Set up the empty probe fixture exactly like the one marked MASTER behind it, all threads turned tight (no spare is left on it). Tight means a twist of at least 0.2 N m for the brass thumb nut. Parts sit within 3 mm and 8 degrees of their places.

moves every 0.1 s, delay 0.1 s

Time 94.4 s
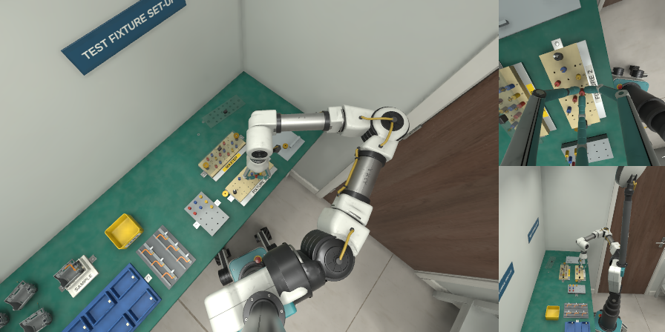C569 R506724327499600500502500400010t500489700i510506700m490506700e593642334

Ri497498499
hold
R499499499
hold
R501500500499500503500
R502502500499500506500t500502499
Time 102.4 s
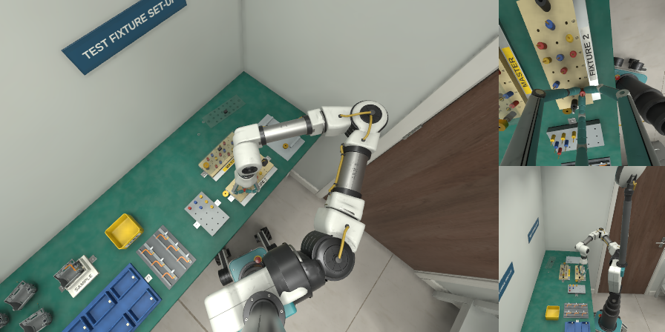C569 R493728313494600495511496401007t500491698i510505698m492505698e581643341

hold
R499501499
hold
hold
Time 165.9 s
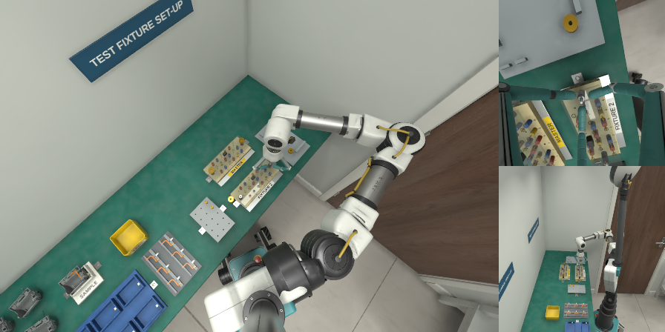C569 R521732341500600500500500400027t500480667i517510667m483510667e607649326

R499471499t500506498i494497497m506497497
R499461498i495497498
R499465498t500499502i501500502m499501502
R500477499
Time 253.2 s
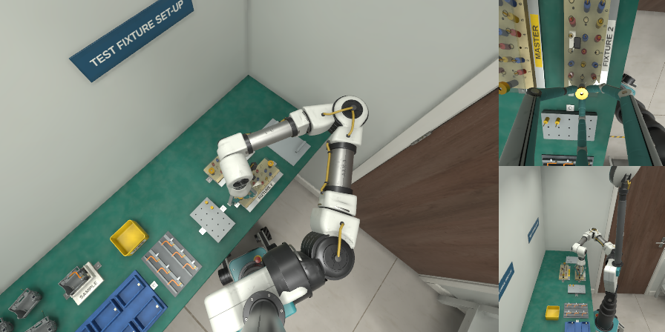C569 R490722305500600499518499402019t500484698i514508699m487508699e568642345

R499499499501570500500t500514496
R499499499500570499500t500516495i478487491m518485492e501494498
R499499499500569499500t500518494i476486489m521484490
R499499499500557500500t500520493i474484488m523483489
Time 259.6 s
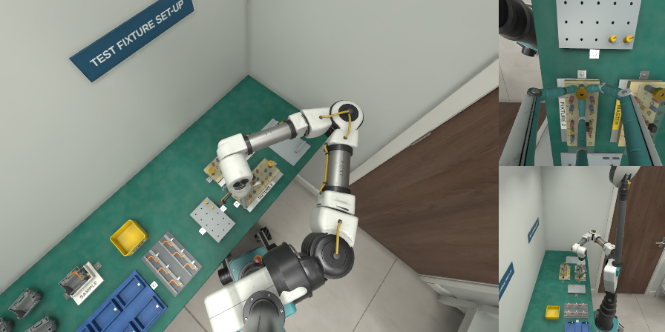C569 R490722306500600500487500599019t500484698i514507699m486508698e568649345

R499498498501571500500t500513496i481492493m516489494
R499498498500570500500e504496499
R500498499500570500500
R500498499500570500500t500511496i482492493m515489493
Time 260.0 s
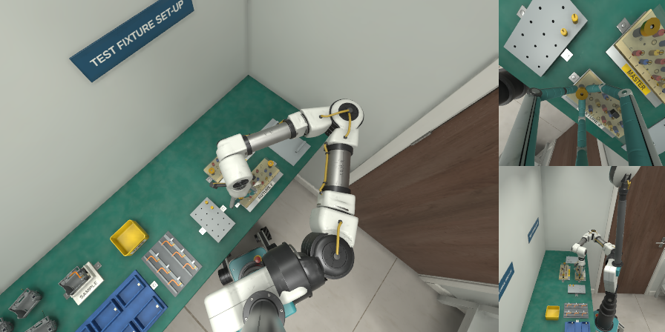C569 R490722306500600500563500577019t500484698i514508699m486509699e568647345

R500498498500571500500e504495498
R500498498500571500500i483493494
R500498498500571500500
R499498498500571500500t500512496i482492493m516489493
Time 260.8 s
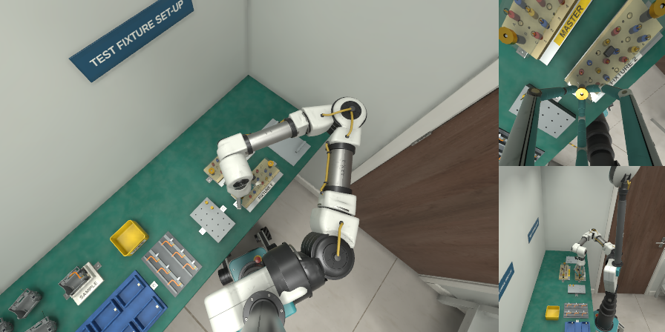C569 R490722305500600500565500424019t500484698i514508699m486508698e568644345

R499498498500571500500t500517494i475489490m521486490
R499498499500571500500t500519493i473488488m524484489
R499498498500571500500
R499498499500571500500m523485489e504495498
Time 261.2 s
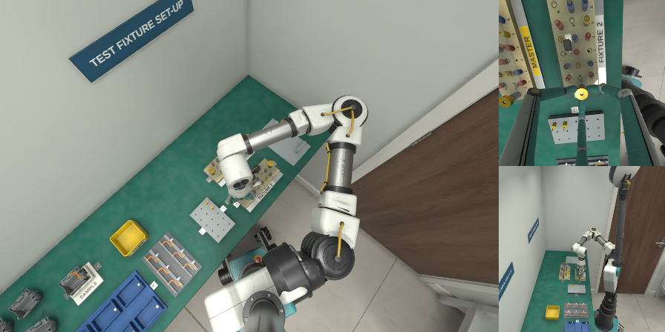C569 R490722305500600500500500400019t500484698i514508699m486508698e568642344

R499498499500571500500t500518494
R499498499501567500500
R499498499501548500500t500512496i481493493m516488493
Rt500514496i478491492m519487492
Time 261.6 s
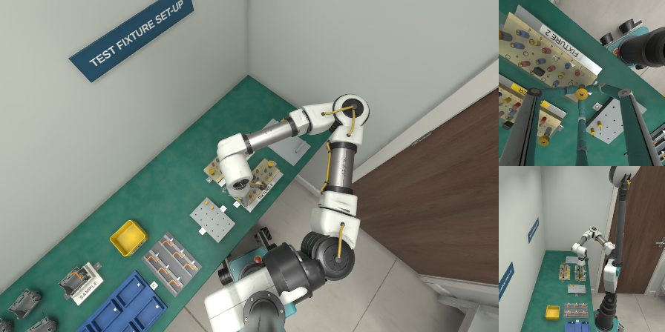C569 R490722305500600500428500430019t500484698i514508699m486508698e568640344

R499498499500509500500t500516495i476489490m522486490
Rt500519493i473488488m524484488
hold
Rt500518494i474489489m523485489
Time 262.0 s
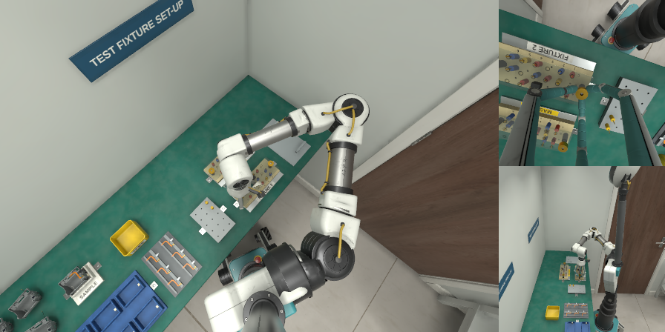C569 R490722305500600500419500441019t500484698i514508699m486508698e568640344

R499498499500498500500t500509497i487494495m512492495
R499497499500494500500t500499500i500500501m500500501
R499497499500484500500i501500500m499500500
R499497499500471500500t500499500i501501500m499501500e505500499
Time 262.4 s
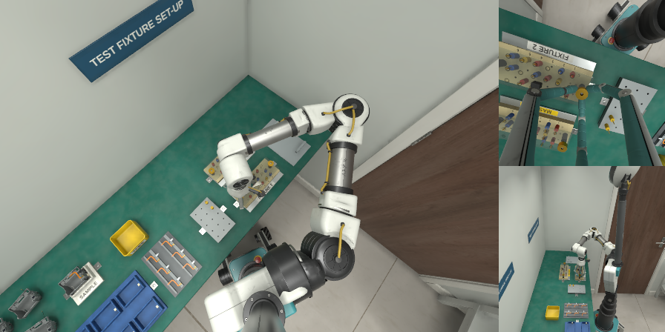C569 R490722305500600500421500438022t500482699i515509700m485508699e568640344

R499498498500456500500t500499500i501501499m499501499
R499498498501443500500t500498500i502501500m498502500
R500499498501435500500t500497500i502501500m497502500
R500499499500431500500i503502500e503506499
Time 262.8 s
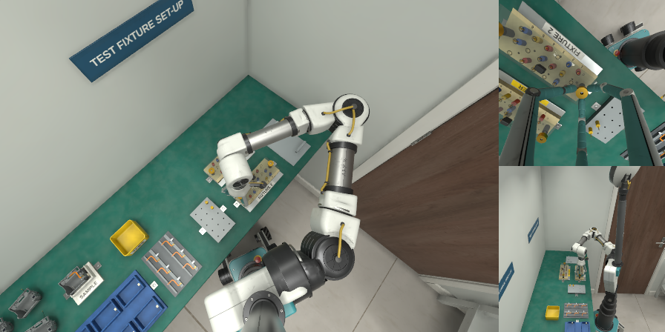C569 R489722306500600500471500404027t500480699i517510699m483510699e568641345

R500500499500429500500t500498501
R499499499500428500500i502501500m499501501
R499499499501428500500t500499500
R500499499501429500500t500499500m499501500e504506500
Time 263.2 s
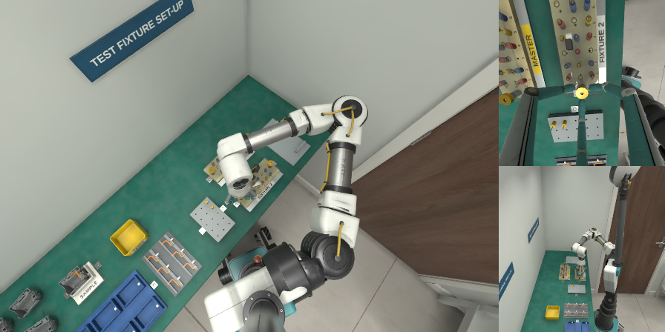C569 R489722306500600500542500409032t500478700i520511699m481511699e568644345

R500499498500429500500m499500500
R500499498500429499500
R500499498500428499500e503504500
R499499499500428500500
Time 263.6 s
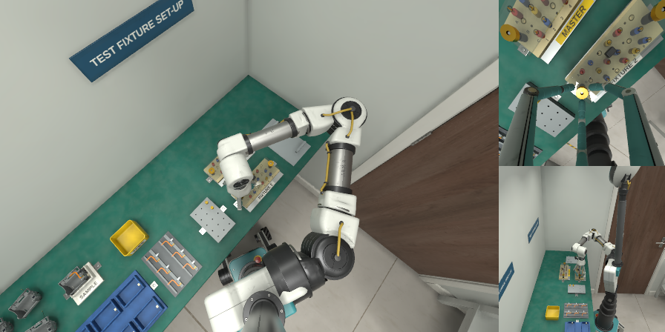C569 R490722305500600500595500469033t500477699i520511699m480512699e568645345

R499499499500428500500
R499499499500429500500e505506500
R500499499500429500500
R500499499500429500500
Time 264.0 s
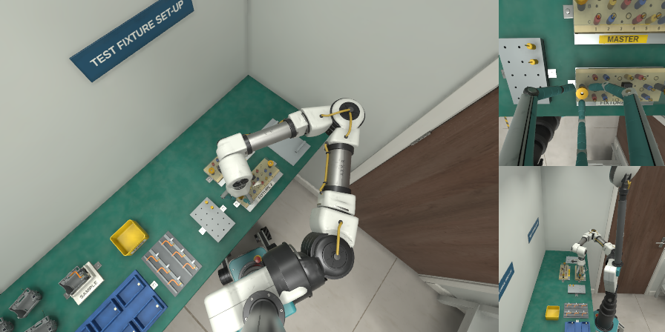C569 R490722306500600500587500550033t500477699i520511699m480512699e568647345

R500499498500428500500e505506500
R499499499500428500500
R499499499500428500500e503502499
R499499499500429500500
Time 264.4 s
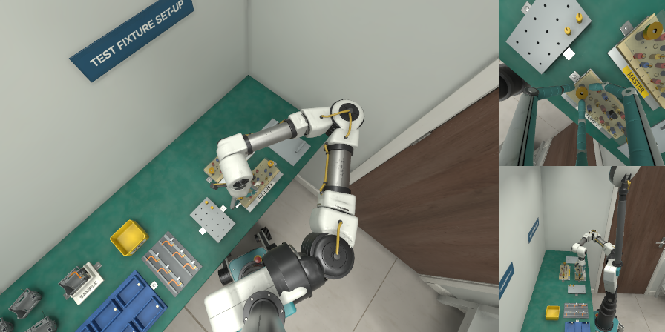C569 R490722306500600500522500598033t500477699i520511699m480512699e568648345

R500499498500429500500
R500499498500429500500
R499499499500428500500e504504500
R499499499500428500500
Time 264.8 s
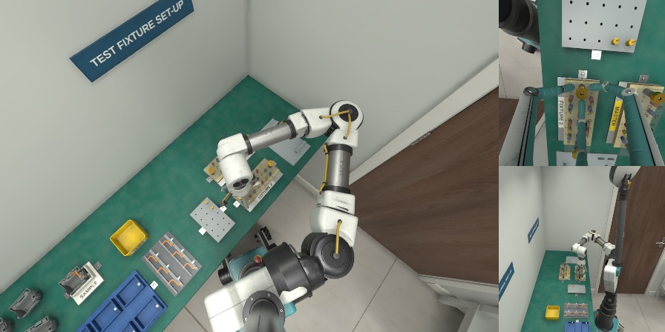C569 R490722306500600500443500582033t500477699i520511699m480512699e568650346

R499500499500429500500
R500500499501429500500e503504499
R500500499501441500500
R500499498501463500500
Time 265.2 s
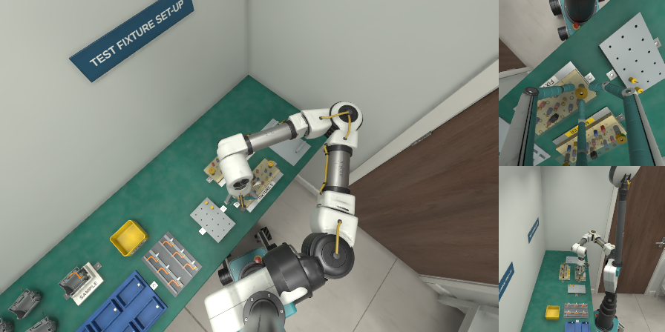C569 R490722305500600500401500514033t500477699i520511699m480512699e568650345

R499499498
hold
R499499499500499500500
hold
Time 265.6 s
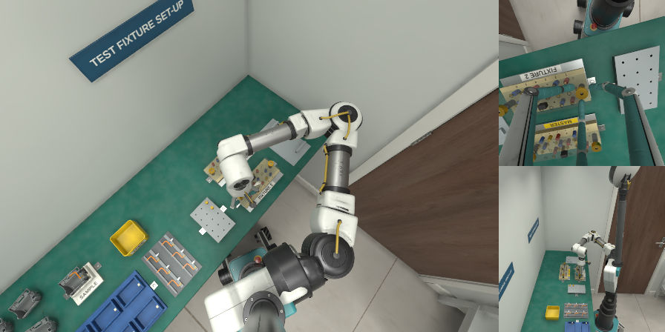C569 R490722306500600501400500491033t500477699i520511699m480512699e568650346

hold
Rt500503500i498499500m502499500
Rt500505500i496498500m504498500
Rt500505500m504498500
Rt500505500i496498500m504498500
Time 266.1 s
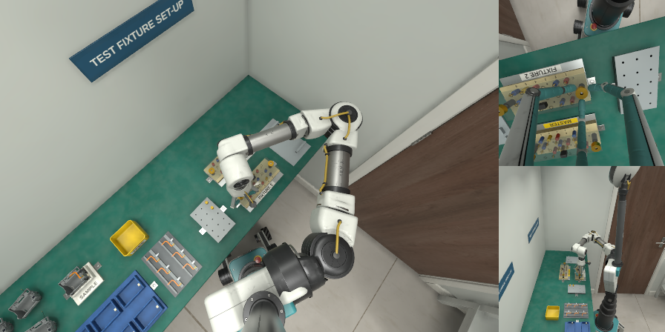C569 R490722306500600500400500491025t500481700i516510699m483510699e568650345

Rt500501500i499499500m501499500
Rt500507497i492495497m508495497
Rt500513495i485491494m515491494
Rt500516494i481489492m519489492
R499499498500504500500t500517494i478487491m521488491
R499499498500523500500t500519493i476486489m523488490
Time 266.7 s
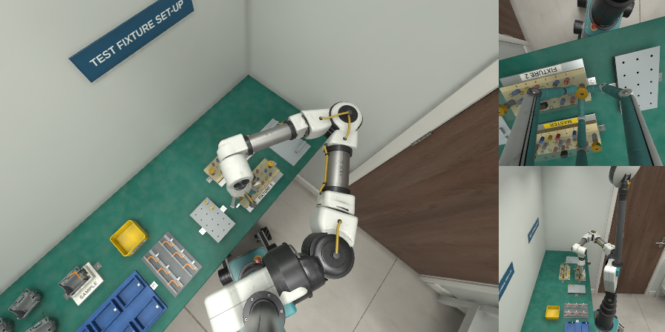C569 R490722306500600500400500492019t500484698i514508699m486507698e568650345

R499499498500545500500i475486489m523487490
R499499498500561500500t500520493i474485488m525487489e504497499
R499499498500568500500t500521492m526486488
R499499499499570500500i474484487
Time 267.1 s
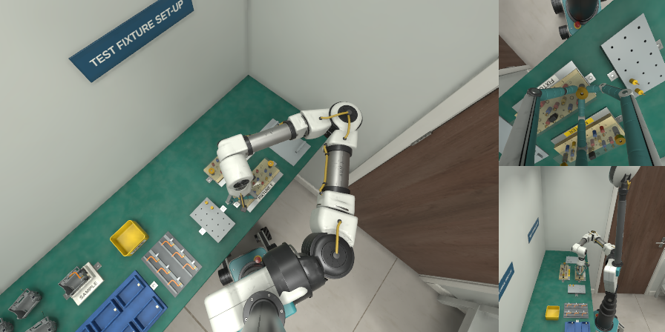C569 R490722306500600500413500549018t500484698i514508699m486507698e568650345

R499499499499571500500e505497498
R499499499499571500500m527487488
R499498499500571499500t500521492i473483487m528486487
R499499499500570499500
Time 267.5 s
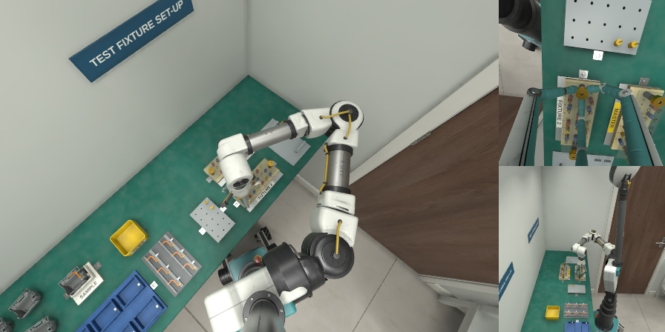C569 R490723306500600499486501599018t500485698i514508698m487507698e568649345

R499499499500570499500e504496499
R499499499501570500500
R499498499501571500500t500522492i471483486
R499499499501571500500e505497499
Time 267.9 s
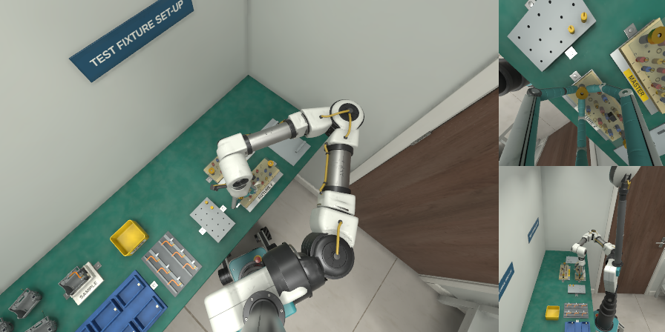C569 R490723306500600500554500584018t500485698i514508698m487507698e568647345

R499499499500571500500
R499499499500571500500e504495498
R500499500500571499500
R500499499500571499500
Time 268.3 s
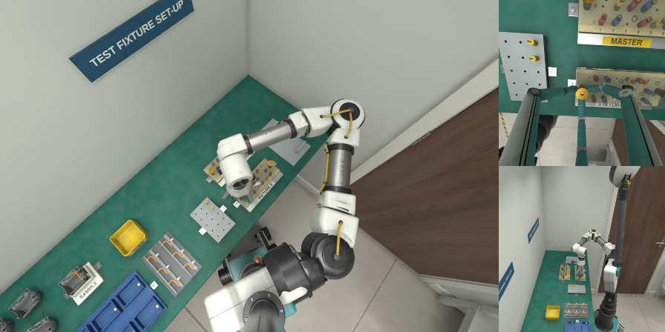C569 R490723306500600500598500517018t500485698i513508698m486507698e568646345

R500499499500570499500t500521492i472482486m528487487e505497499
R500499499501570500500
R500499499501571500500e503494498
R500499499501571500500
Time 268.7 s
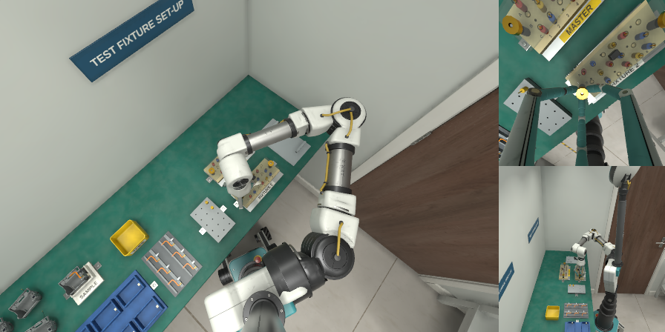C569 R490723306500600500580500440018t500485698i514508698m487508698e568644345

R500499499500571500500
R500499499500570500500e503495498
R500499499500570499500i471482486m529486487
R500499499500571499500
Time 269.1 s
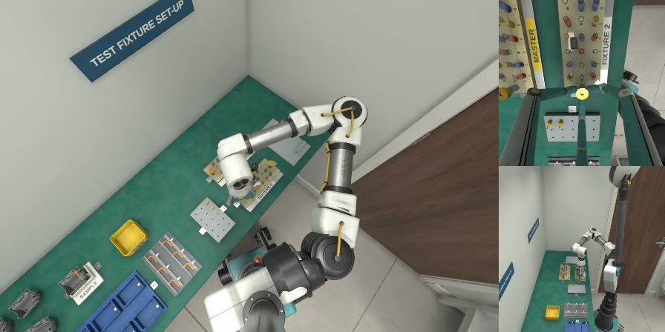C569 R490723306500600500511500401018t500485698i514508698m487508698e569643345

R500499499500571500500e504495498
R500499499500571500500
R500499498500567500500
R500499498500548500500
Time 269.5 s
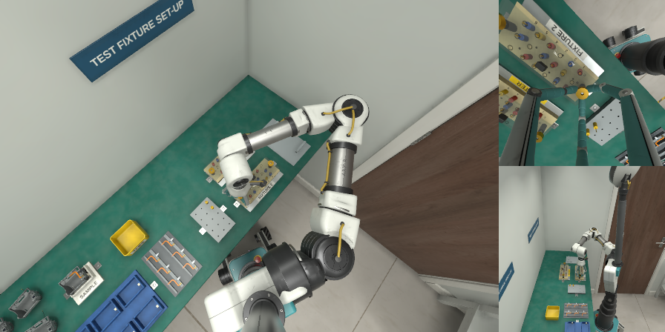C569 R490723306500600500435500424018t500485698i514508698m487508698e569641345

hold
hold
R500499498500502499500
Ri470483485m528485487
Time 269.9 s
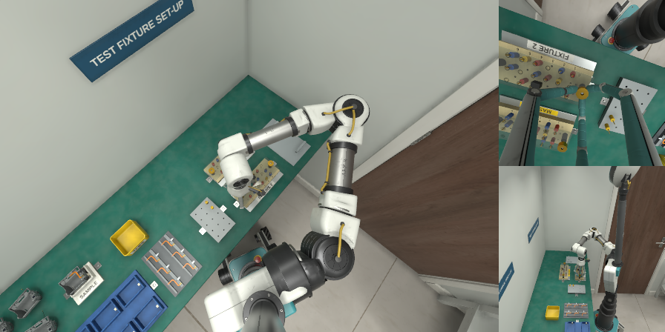C569 R490723306500600500420500440018t500485698i514508698m487508698e569641344

hold
hold
R500498498500496500500t500511497i485491494m515493495
R500497498500490500500t500499500i500499500m501500500
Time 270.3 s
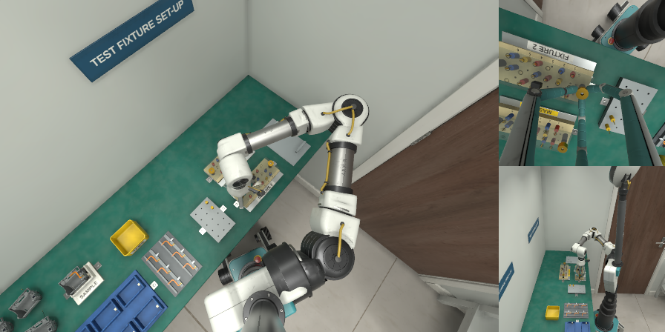C569 R490723306500600500421500439019t500484698i514509699m486508698e568641345

R500497498500477500500i501500500m500501500
R499498498500464500500t500499500i502500500m500501500e504501500
R499498499500449500500t500499500i502500500m500502500
R499499499500439500500t500498500i502501500m500502499
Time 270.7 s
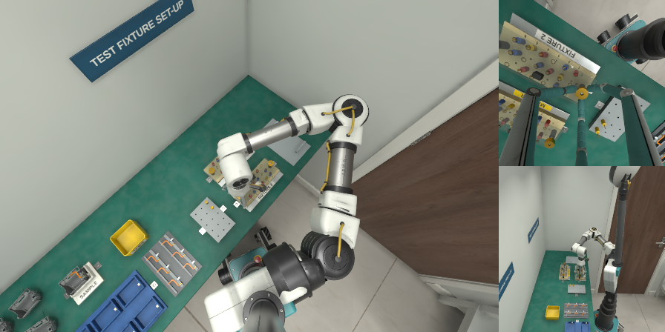C569 R490722306500600499446500416024t500482698i516510699m484509699e568641345

R499499499500432501500t500497500i502501500m499501499
R499499499500430501500t500498500e505507500
R500499499500429501500m498501500
R500499499500429500500t500499500i502501500m498501501
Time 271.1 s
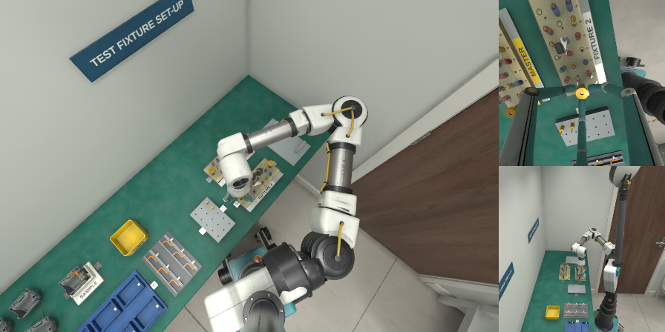C569 R490722306500600499523499403028t500480698i518510699m483510698e569643345

R499499499500428500500t500498501m497501501e503505500
R499499499500428500500t500498501
R499499498500429501500
R500499498500429501500t500499500e504505499
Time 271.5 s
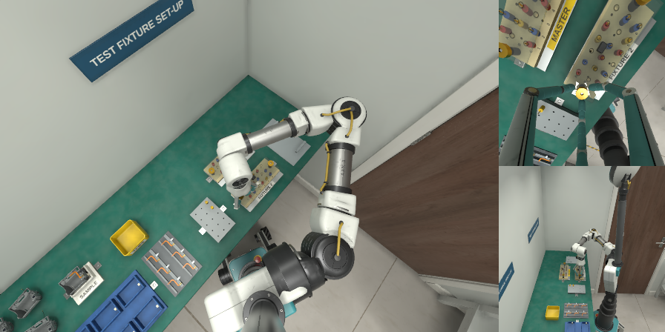C569 R490722306500600499587499451032t500477699i520511699m480511699e568645345

R500499499500429501500
R500499499500429500500
R499499498500429500500e502505500
R499499498500429500500
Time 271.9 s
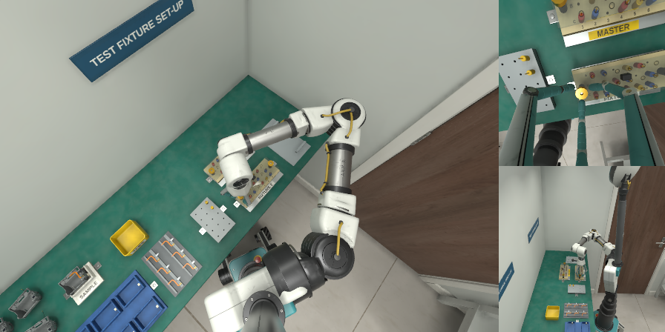C569 R490722306500600499595500531033t500477699i520511699m480511699e568646345

R499499499500428501500
R500499499500428501500e506506499
R500499499500429500500
R500499499500429500500
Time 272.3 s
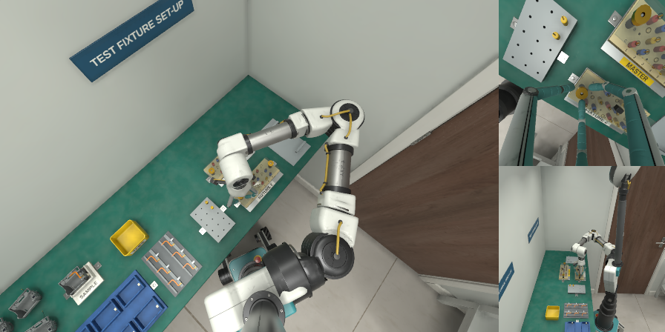C569 R490722306500600500541500591033t500477699i520511699m480511699e569648345

R499499498500429500500e503504500
R499499499500429500500
R499499499500429500500
R499499499500428500500e505504500
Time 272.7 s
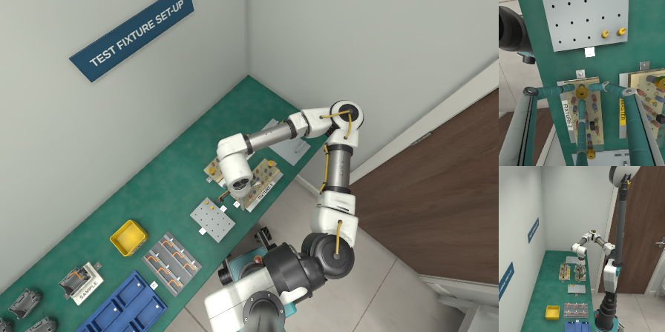C569 R490722306500600500461500592033t500477699i520511699m480511699e568649345

R500499499500428500500
R500499499500429500500
R500500498500429500500e503504499
R499501498500433500500
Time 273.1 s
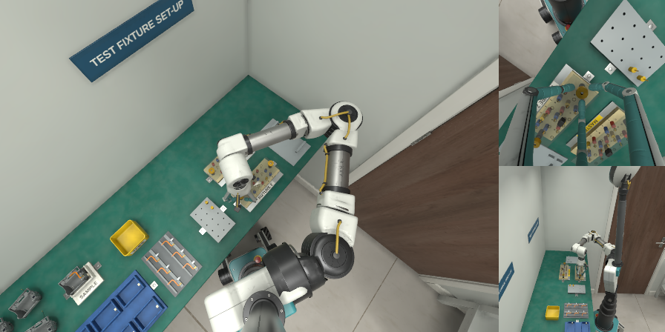C569 R490722306500600500406500534033t500477699i520511699m480511699e568651346

R499500498500451500500
hold
hold
R499499499500498500500
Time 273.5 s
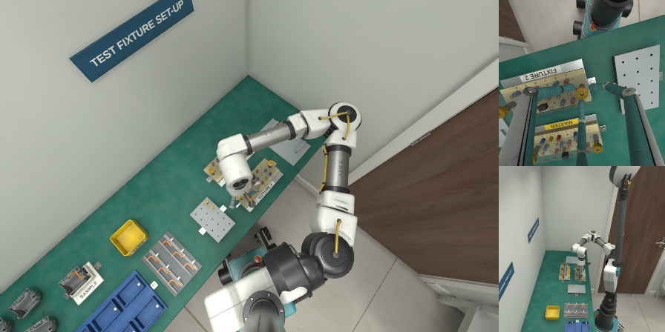C569 R490723306500600500400500492033t500477699i520511699m480511699e568651346

hold
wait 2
Rt500504500i497498500m503498500
hold
Rt500504500m503498500
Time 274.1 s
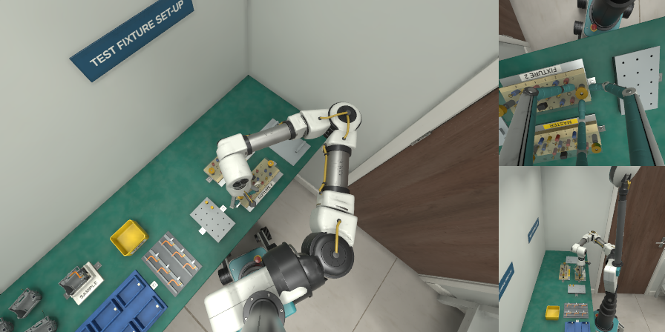C569 R490723306500600500400500491029t500479699i518510699m482510699e568651346

Rt500504500i497498500m503498500
Rt500504500i497498500m503498500
Rm503498500
Rt500510497i488493496m512493496
Rt500520492i476486489m525486489
R500499499500512500500t500523490i472484486m529483486
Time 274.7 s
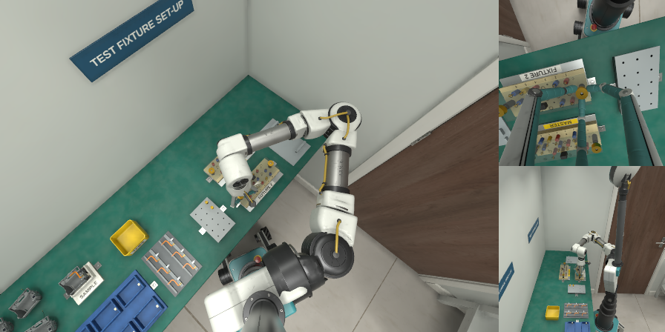C569 R490723306500600500400500491019t500484699i514508699m486509699e568651346

R500499499500534500500t500520492i476486489m524485489
R500498499500555500500t500518494i477486490m522484490e504498498
R499498499500566500500t500519493i476485489m523483489
R499498499500569500500
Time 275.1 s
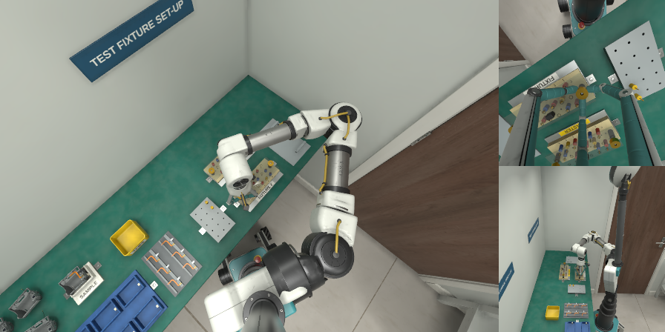C569 R490723306500600500408500540018t500485698i514508698m487509699e568651346

R499498499500570500500e505497499
R500498499500571500500
R499498499500571500500
R499498499500571500500e504495498
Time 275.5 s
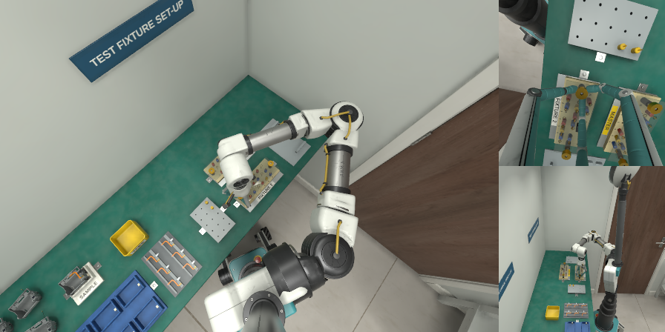C569 R490723306500600499467500594018t500484698i514508698m487508699e569650345

R499498499500571499500
R499498499500571499500
R499499499500571500500
R499498499501571500500e504496499
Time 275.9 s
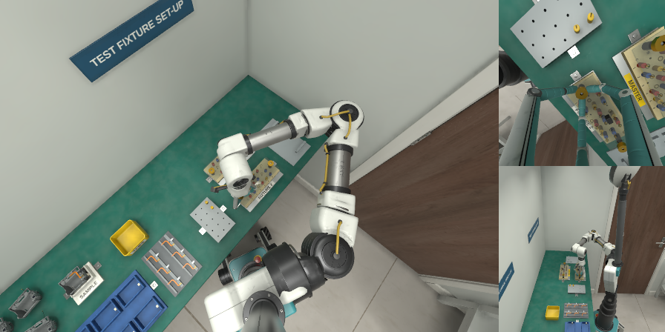C569 R490723306500600499546501589018t500484698i513508698m487508699e569649345

R499498499501570500500
R499498499500570500500i477485489m524483488e504493498
R499499499500570500500
R499498499500571500500
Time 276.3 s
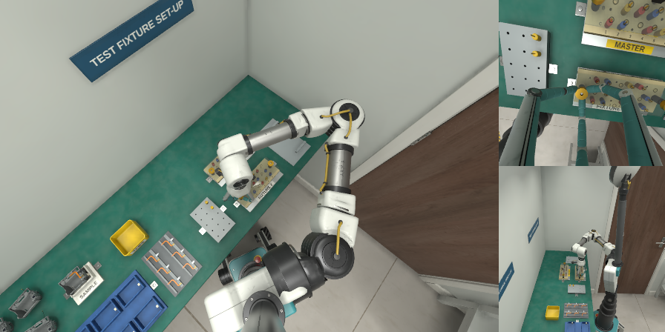C569 R490723306500600500598500517018t500484698i513508698m486508699e569647345

R499498499500571499500
R499498499500571500500e503496498
R499499499500571500500
R499498499500571500500
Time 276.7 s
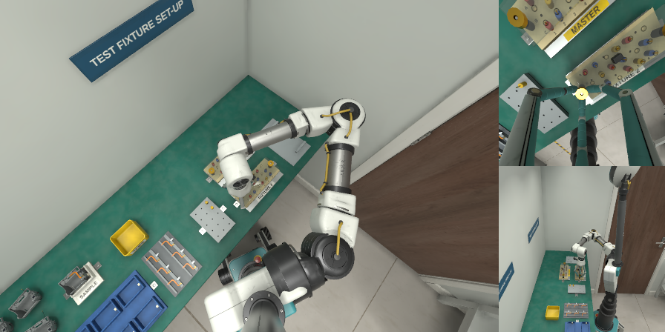C569 R490723306500600500585500448018t500484698i513508698m487508699e569646345

R499499499500571500500i477483489m524482488e503495498
R499498499500571499500
R499498499500571499500
R500499500500571499500e505496499
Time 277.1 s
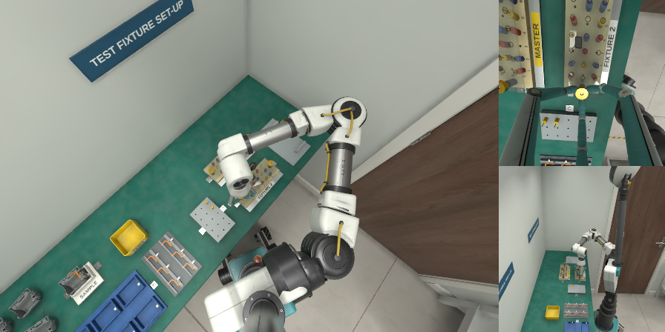C569 R490723306500600500520500402018t500484698i514508698m487508699e568644345

R500499500500570500500
R500498499501570500500
R500499499500570500500m523481488e505495498
R500499499500559499500
